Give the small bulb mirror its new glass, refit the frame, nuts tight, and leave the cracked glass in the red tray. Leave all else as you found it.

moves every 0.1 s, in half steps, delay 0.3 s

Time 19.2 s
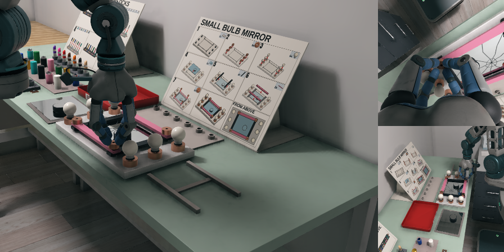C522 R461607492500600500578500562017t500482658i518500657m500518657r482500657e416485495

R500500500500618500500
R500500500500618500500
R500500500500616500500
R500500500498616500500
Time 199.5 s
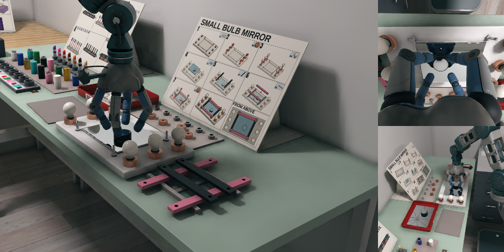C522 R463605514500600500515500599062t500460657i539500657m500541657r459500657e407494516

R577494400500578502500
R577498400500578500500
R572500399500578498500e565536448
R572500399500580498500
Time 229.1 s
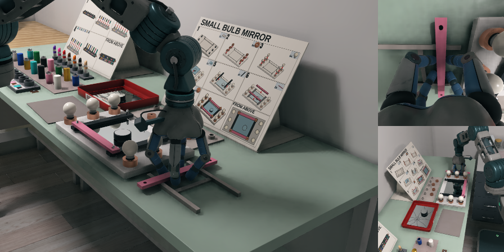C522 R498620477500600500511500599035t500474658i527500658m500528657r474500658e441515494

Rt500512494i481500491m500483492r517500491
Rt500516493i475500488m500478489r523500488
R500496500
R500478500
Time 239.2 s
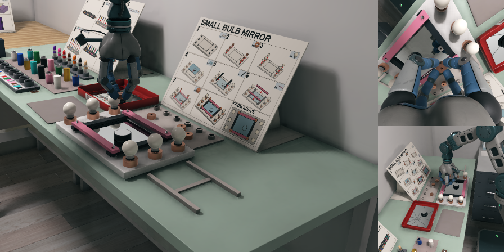C522 R453596537501600501567499574020t500481657i520500657m500521657r481500657e393491524

R431534472498474502500
R463544483498482500500
R487538494500490500500
R496518499
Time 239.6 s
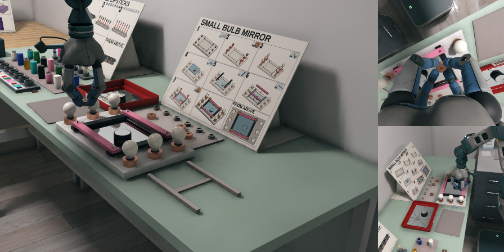C522 R434600528500600500549500587020t500481657i520500657m500521657r481500657e380487521

hold
hold
R500518500
R500532500498500500500
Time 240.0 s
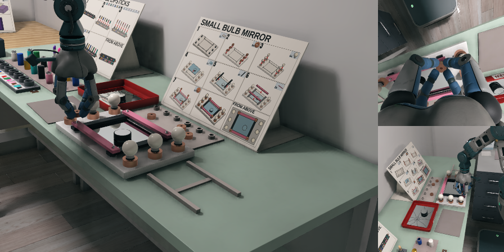C522 R432605527500600500545500589020t500481657i520500657m500521657r481500657e382488521

R500524500
R500508500
hold
hold
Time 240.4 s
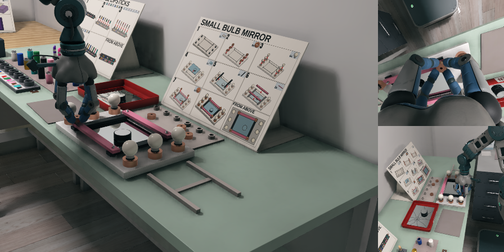C522 R432609527500600499545501589020t500481657i520500657m500520657r481500657e385489522

Rt500503499i494500498m500494498r505500498
R500504500t500500501i500500501m500501500r499500500
Rt500498500i502500500m500502500r498500500
R500500500t500496500i504500500m500504500r496500500
R500484500t500496499i504500499m500504500r496500500
R500472502
R500478502t500497500i502500500r497500500
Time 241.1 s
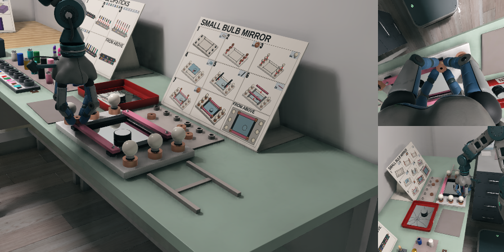C522 R432610527500600500545500589024t500480657i522500658m500522657r479500657e385489522

Ri502500500
Rt500498500
Rt500499500
R500500500500494500500t500504500i495500500m500495500r505500500
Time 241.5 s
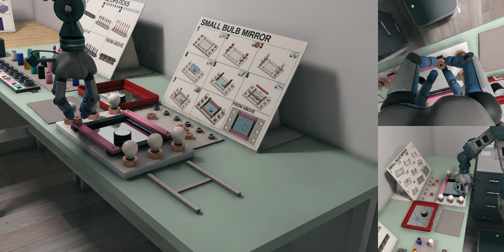C522 R432606528500600500545500589031t500475657i525500657m500526657r475500657e383488521

R500500500500460500500t500503500i498500500m500498500r502500500
R500500500500422500500t500499500i499500500m500499500r501500500e496502501
R500500500500402500500t500503500i497500500m500496500r503500500
R500500500500398500500r504500500
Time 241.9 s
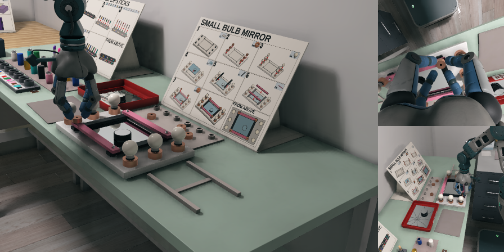C522 R432606528500600500541500591029t500476657i524500657m500524657r476500657e383488521

R502500500500400500500i496500500m500496500
R500500498500400500500t500504500i496500500m500496500r504500500
R500500498500400500500t500504500i496500500r504500500e496504501
R500500500500400500500t500501500i499500500m500499500r501500500
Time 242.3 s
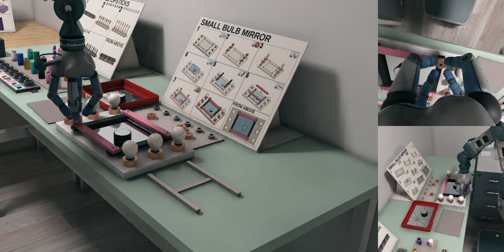C522 R432606528500600500471500596022t500479657i522500657m500520657r479500657e383488521

R500500500500398500500i499500500m500499500r501500500
R500500500500406500500t500501500
R500502500500442500500t500501500r501500500
R500506500500478500500
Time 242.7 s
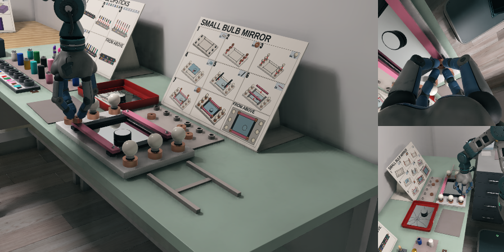C522 R432606528500600500414500550017t500482657i518500657m500518657r482500657e382489521

R500512500m500499500
R500514500500508500500
R500508500500550500500
R500506500500594500500
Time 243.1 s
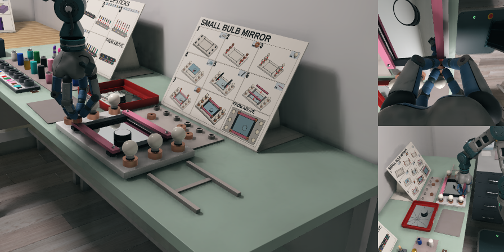C522 R432607528500600500401500516015t500483657i518500657m500517657r483500657e383489521

R500506500500614500500
R500506500498620500500
R500506500498620500500
R500506500500620500500
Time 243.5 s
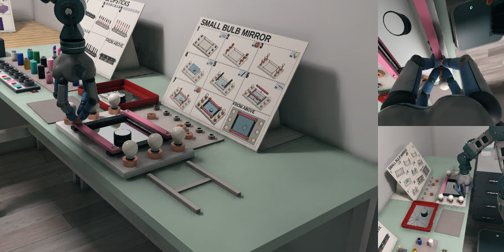C522 R432607528500600500418500558015t500483657i518500657m500517657r483500657e384489521

R500506500500620500500
R500506500500620500500e502506502
R500506500500620500500
R500506500500620500500
